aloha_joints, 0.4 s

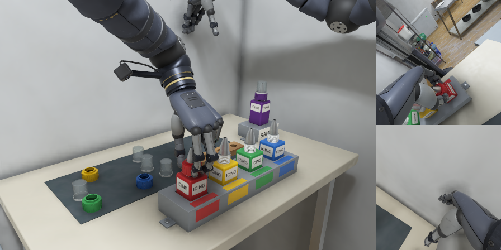R joints 64 26 -40 83 36 -89 32, 681 -191 314, 0 0 -100, 100 0 0, 96, tips 15 -12 123, 21 106 124, 4 106 125, -13 107 122, -28 104 102. L joints 83 23 -115 87 116 -86 -132, 400 121 100, -1 -1 -100, 98 -18 -1, 27, tips 24 -26 124, 23 -68 125, 5 -68 125, -10 -42 56, -22 -42 51. Torso joints 826. Camera 21 504 374, 67 -66 -34, -70 -72 0
[1.452, 0.395, -2.003, 1.522, 2.017, -1.493, -2.303, 0.28, 0.024, -0.026, 0.124, 0.023, -0.068, 0.125, 0.005, -0.068, 0.125, -0.010, -0.042, 0.056, -0.022, -0.042, 0.051, 1.110, 0.450, -0.706, 1.443, 0.627, -1.557, 0.552, 1.00, 0.015, -0.012, 0.123, 0.021, 0.106, 0.124, 0.004, 0.106, 0.125, -0.013, 0.107, 0.122, -0.028, 0.104, 0.102, 0.826]

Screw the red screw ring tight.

[1.456, 0.389, -2.008, 1.524, 2.009, -1.494, -2.303, 0.13, 0.011, -0.043, 0.118, 0.023, -0.058, 0.123, 0.006, -0.061, 0.122, -0.011, -0.042, 0.057, -0.021, -0.041, 0.052, 1.110, 0.451, -0.705, 1.441, 0.628, -1.555, 0.551, 1.00, 0.015, -0.012, 0.123, 0.021, 0.106, 0.124, 0.004, 0.106, 0.125, -0.013, 0.107, 0.122, -0.028, 0.104, 0.102, 0.826]
